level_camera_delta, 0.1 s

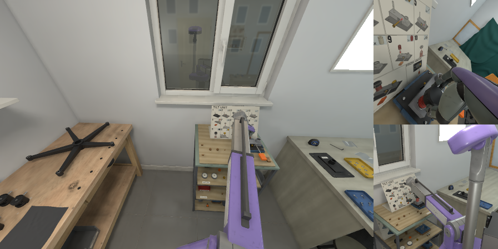R 477 665 764, 1 100 1, 99 -1 12, 37, tips 14 21 121, 24 72 123, 6 73 123, -8 29 64, -17 31 56. Base. Camera 798, 0 59 81, 100 0 0

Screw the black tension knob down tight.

R499500501500498500485t500534487i497479495m500482494r500500499l500500501 B500500500
